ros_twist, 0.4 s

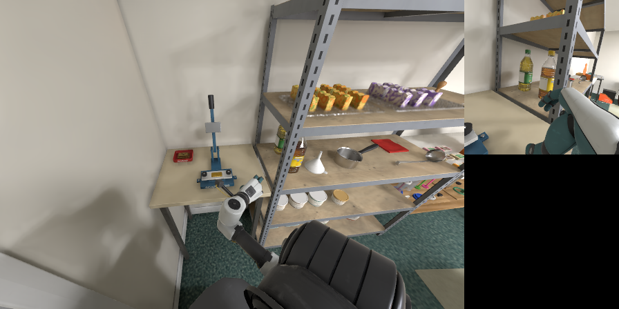R 344 -455 97, 47 -52 -71, -25 -85 46, 69, tips 15 5 124, 24 89 126, 7 89 125, -10 40 66, -22 39 60. Base. Head -44 38. Camera 57 -64 658, 56 -54 -62, -69 -72 1

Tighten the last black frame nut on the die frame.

twist: {linear: {x: -0.006, y: 0.003, z: -0.007}, angular: {x: -0.03, y: -0.03, z: 0.04}}
gripper: {position: 0.070}
thumb: {thumb_x: 0.000, thumb_y: 0.000, thumb_z: 0.000}
index: {index_x: 0.000, index_y: 0.000, index_z: 0.000}
middle: {middle_x: 0.000, middle_y: 0.000, middle_z: 0.000}
ring: {ring_x: 0.000, ring_y: 0.000, ring_z: 0.000}
little: {little_x: 0.000, little_y: 0.000, little_z: 0.000}
cmd_vel: {linear: {x: 0.000, y: 0.000}, angular: {z: 0.000}}
head: {pan: 0.00, tilt: 0.00}
